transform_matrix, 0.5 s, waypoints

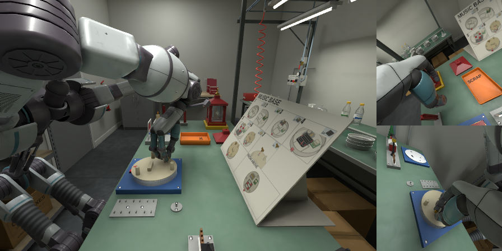R 624 -61 60, -3 -5 -100, -54 -84 6, 0, tips 21 48 153, 33 67 154, 8 67 154. L 644 361 198, 1 0 -100, -98 -20 -1, 31, tips 21 -22 153, 22 -93 155, 9 -54 93. Camera 792 -577 346, -16 94 -31, 98 17 1
right matrix: 0.842 -0.539 -0.027 0.624 -0.540 -0.840 -0.053 -0.061 0.006 0.059 -0.998 0.060; gripper: 0.000; thumb: 0.021 0.048 0.153; index: 0.033 0.067 0.154; middle: 0.008 0.067 0.154
left matrix: 0.198 -0.980 0.010 0.644 -0.980 -0.198 0.001 0.361 0.001 -0.010 -1.000 0.198; gripper: 0.031; thumb: 0.021 -0.022 0.153; index: 0.022 -0.093 0.155; middle: 0.009 -0.054 0.093

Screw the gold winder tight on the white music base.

right matrix: 0.231 -0.971 -0.068 0.624 -0.973 -0.230 -0.013 -0.061 -0.003 0.069 -0.998 0.060; thumb: 0.023 0.061 0.148; index: 0.032 0.061 0.152; middle: 0.008 0.060 0.151
left matrix: 0.204 -0.979 0.009 0.643 -0.979 -0.204 0.000 0.361 0.002 -0.009 -1.000 0.198; gripper: 0.030; index: 0.022 -0.093 0.154; middle: 0.009 -0.054 0.092
